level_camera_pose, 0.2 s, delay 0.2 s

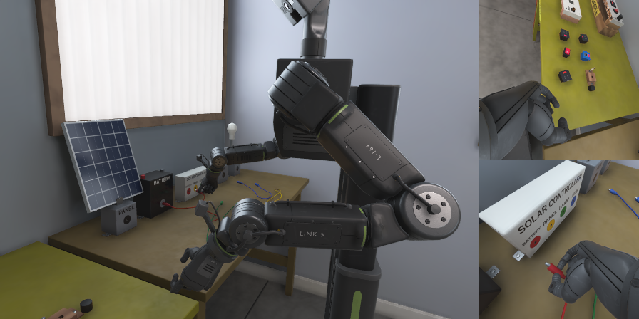R -164 426 1236, -53 80 -29, 20 45 87, 2, tips 15 28 91, 16 49 92, 5 37 56, -9 35 50, -18 34 45. L -114 350 539, -56 43 71, 31 -68 66, 12, tips 14 -22 90, 14 -57 92, 5 -36 63, -8 -34 55, -18 -33 50. Base. Camera 477, 1 21 98, 100 -4 0
R459606559447580471520545587002t500500500i500500500m500500500r500500500l500500500 L471588385444543571531432566012t500500500i500500500m500500500r500500500l500500500 B500500500

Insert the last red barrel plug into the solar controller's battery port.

R454611567444579475536550579001t501506497i501494497m500500499r500501499 L471588385444543571531432566013t500501500m500500501r500500499
